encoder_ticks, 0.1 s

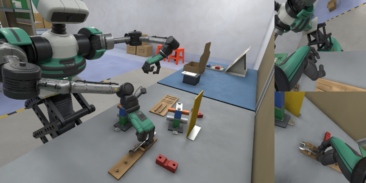R joints 98 21 -100 82 51 -67 77, 634 -23 27, -2 -1 -100, 100 -8 -2, 8, tips 15 35 124, 24 58 125, 7 59 125, -10 43 56, -22 42 51. L joints 118 68 -102 88 128 -112 -119, 430 347 173, 0 0 -100, 83 56 0, 13, tips 17 -27 107, 17 -67 108, 7 -44 74, -10 -40 66, -22 -39 60. Torso joints 172. Base. Camera 889 -473 483, -51 76 -42, 81 58 6
3160,2283,914,2978,2630,1288,2925,8,15,35,124,24,58,125,7,59,125,-10,43,56,-22,42,51,3386,2817,890,3054,3500,769,697,13,17,-27,107,17,-67,108,7,-44,74,-10,-40,66,-22,-39,60,172,0,0,2048

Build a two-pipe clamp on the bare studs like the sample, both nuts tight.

3160,2283,914,2978,2630,1288,2925,0,16,39,123,23,55,124,7,57,124,-11,43,55,-22,42,51,3386,2817,890,3054,3500,769,697,13,18,-28,107,18,-67,108,7,-44,74,-10,-40,66,-21,-39,60,172,0,0,2048
